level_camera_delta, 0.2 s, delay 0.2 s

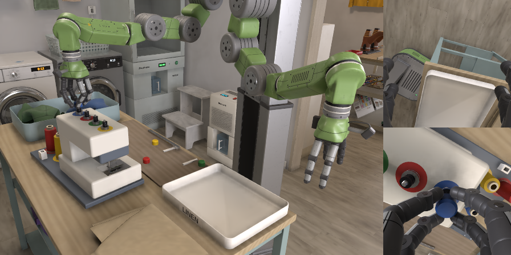R -393 375 1091, 0 100 0, -95 0 31, 7, tips 18 -12 147, 18 12 147, -18 11 147, -18 -12 147. L 350 424 737, 0 100 0, -61 0 -79, 126, tips 18 74 147, 18 -74 147, -18 -74 147, -18 74 147. Base. Camera 1422, 1 39 92, 100 -1 0

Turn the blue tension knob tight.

R500500500500500500493t500508499i500492499m500495499r500507500 L500500500 B500500500
